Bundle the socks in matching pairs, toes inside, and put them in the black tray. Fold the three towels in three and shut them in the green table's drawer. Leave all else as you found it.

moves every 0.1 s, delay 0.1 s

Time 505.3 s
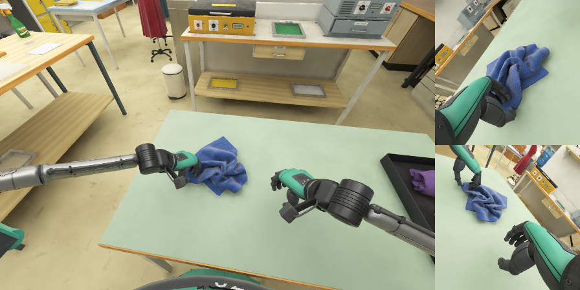C549 R545626307498600505472495596040t515520624i521574625m504575625r487575622l472577609e618571226 L476644334501600501431501427022t515473624i521436625m504436625r487437622l472433609e390564277 E509546

L501503501t500495500i501505500m500505500r500505500l500506500
L500503502t500495500i501505500m500505500r500505500l501506500
L501503502t500495500i500505500m500504500r500505500l501506500
L501503501t499495500i500505500m500504500r500505500l500506500
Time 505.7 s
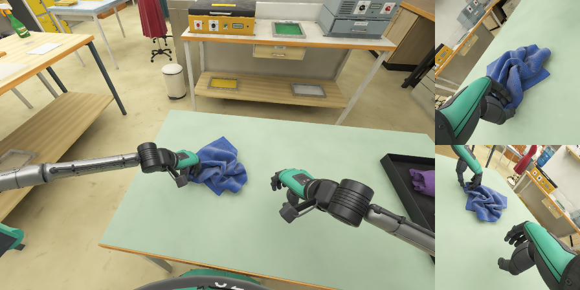C549 R545626307498600505472495596040t515520624i521574625m504575625r487575622l472577609e618571226 L477644336501600500431501427010t516467625i521442625m504442625r487443622l472441610e391564278 E509546

L501503501t499494500i500505500m500504501r500505500l500506500
L501503501t499493500i500506500m500504501r500505500l500506500
L501503501t500492499i500506499m500505500r500506500l500506500
Lt500496498i500506498m500506499
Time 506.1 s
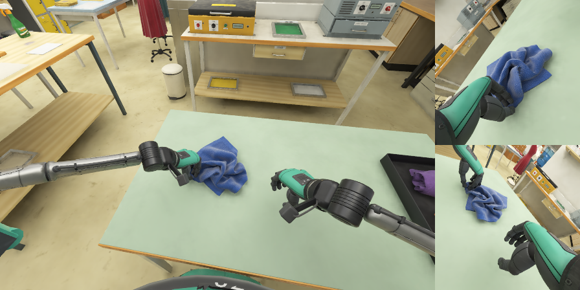C549 R545626307498600505472495596040t515520624i521574625m504575625r487575622l472577609e618571226 L477643336501600500431501427004t515465626i521448626m504446626r487449622l472448610e392564279 E509546

Lm500506499
Lt500487496m500503498
Lt502470490i498511496m500505497
Lt504457480i498518492m501509495
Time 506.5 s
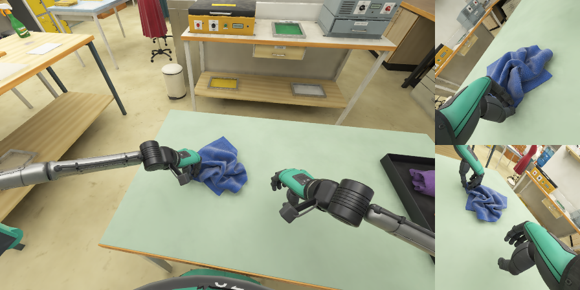C549 R545626307498600505472495596040t515520624i521574625m504575625r487575622l472577609e618571226 L478643336500600500431500427001t516466625i521450625m504449625r487453622l472451610e392565278 E509546

L499503500t505455476i498521489m501511494
Li499522489m501512494
hold
Lt504461477
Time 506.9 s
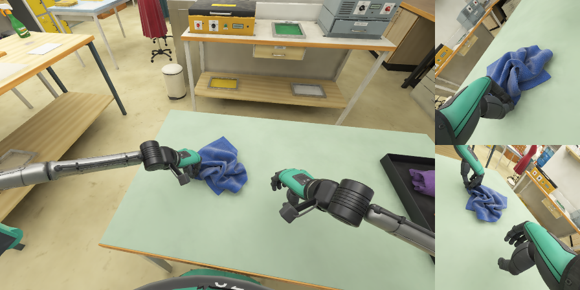C549 R545626307498600505472495596040t515520624i521574625m504575625r487575622l472577609e618571226 L478643337500600500431501427000t517458624i520449626m503449625r487453622l472451610e392565279 E509546

Li498523488
Li498524488m502509495
Lt504461477
hold
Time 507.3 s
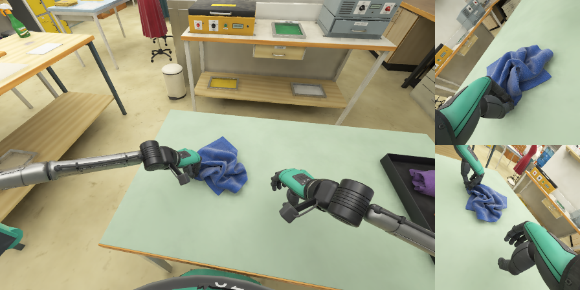C549 R545626307498600505472495596040t515520624i521574625m504575625r487575622l472577609e618571226 L478643337501600500431501427000t517456624i521448626m504456622r487453622l472451610e392565279 E509546

hold
Lm501503499
Lt506465479
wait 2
L499499499
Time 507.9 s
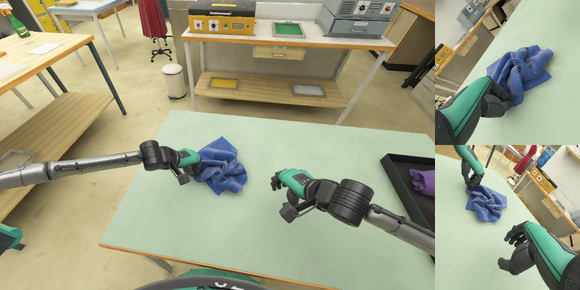C549 R545626307498600505472495596040t515520624i521574625m504575625r487575622l472577609e618571226 L478643337501600500431501427000t515452623i522447626m504456622r487453622l472451610e392564279 E509546

L499494498
L498490498
L497488498
L496489497
